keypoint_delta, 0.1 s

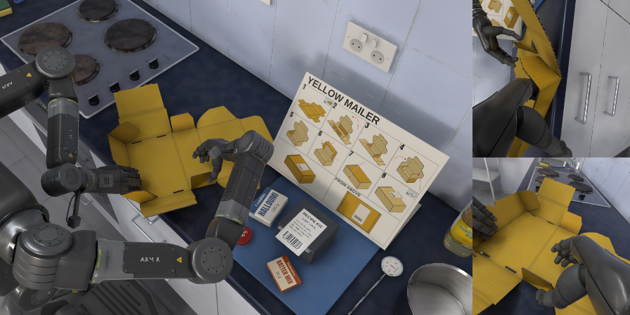R -81 1045 754, -39 91 -16, -45 -4 89, 67, tips 16 11 124, 21 103 125, 4 83 125, -12 84 122, -28 95 107. L -330 1079 709, -13 86 48, -99 -7 -15, 96, tips 15 12 123, 21 -106 124, 4 -106 125, -13 -107 122, -28 -105 102. Base. Camera 1108, 1 80 61, 100 -1 0

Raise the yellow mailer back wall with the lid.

R500500500498500504502500496t500499500i500496500m500500500r500500500l500497501 Lt501500500m500499500r500500500l500500500 B500500500
